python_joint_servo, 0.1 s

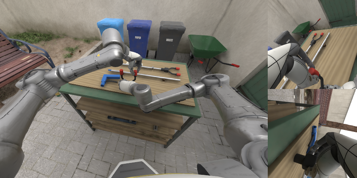R joints 62 44 -88 125 -9 -68 24, 610 -25 918, 84 -22 -50, 27 96 2, 33, tips 14 24 134, 26 73 136, 5 73 136, -11 47 60. L joints 71 32 -53 114 60 -76 37, 601 -75 1023, 3 -4 -100, -60 80 -5, 9, tips 16 -33 134, 17 -68 136, 7 -48 67, -11 -46 60. Torso joints 672. Base. Camera 136 -10 1371, 68 -8 -73, -12 -99 0
right.servo_j([1.076, 0.766, -1.530, 2.188, -0.153, -1.190, 0.416])
right.gripper.move(0.033)
right.move_thumb(0.014, 0.024, 0.134)
right.move_index(0.026, 0.073, 0.136)
right.move_middle(0.005, 0.073, 0.136)
right.move_ring(-0.011, 0.047, 0.060)
left.servo_j([1.244, 0.564, -0.932, 1.992, 1.049, -1.330, 0.640])
left.gripper.move(0.009)
left.move_thumb(0.016, -0.033, 0.134)
left.move_index(0.017, -0.068, 0.136)
left.move_middle(0.007, -0.048, 0.067)
left.move_ring(-0.011, -0.046, 0.060)
torso.move(0.672)
base.move(0.000, 0.000, 0.000)

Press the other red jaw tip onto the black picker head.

right.servo_j([1.077, 0.765, -1.531, 2.189, -0.152, -1.192, 0.415])
right.gripper.move(0.018)
right.move_thumb(0.021, 0.072, 0.113)
right.move_index(0.022, 0.046, 0.126)
right.move_middle(0.006, 0.050, 0.125)
right.move_ring(-0.011, 0.047, 0.061)
left.servo_j([1.248, 0.563, -0.929, 1.987, 1.058, -1.333, 0.639])
left.gripper.move(0.012)
left.move_thumb(0.015, -0.029, 0.134)
left.move_index(0.017, -0.071, 0.135)
left.move_middle(0.007, -0.048, 0.068)
left.move_ring(-0.011, -0.045, 0.061)
